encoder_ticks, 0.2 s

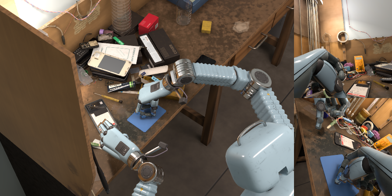R joints 101 63 -45 93 83 -78 13, 703 -88 779, -17 -14 -97, 76 61 -22, 0, tips 23 77 127, 24 92 125, 5 62 78, -10 58 72, -21 58 67. L joints 71 59 -27 127 10 -70 93, 730 84 841, 53 -49 -69, -85 -23 -48, 44, tips 12 -16 124, 22 -77 100, 5 -76 104, -9 -63 72, -21 -61 62. Torso joints 70. Camera 79 683 2145, 39 -47 -79, -77 -64 0
3202,2770,1538,3111,2989,1159,2200,0,23,77,127,24,92,125,5,62,78,-10,58,72,-21,58,67,2857,2715,1735,3491,2159,1257,3102,44,12,-16,124,22,-77,100,5,-76,104,-9,-63,72,-21,-61,62,70

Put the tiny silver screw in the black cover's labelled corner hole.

3201,2770,1538,3111,2989,1159,2199,0,22,77,128,24,92,125,5,62,79,-10,58,73,-19,58,67,2868,2721,1731,3482,2183,1264,3086,46,12,-17,125,22,-83,105,5,-82,110,-10,-63,71,-20,-61,62,70
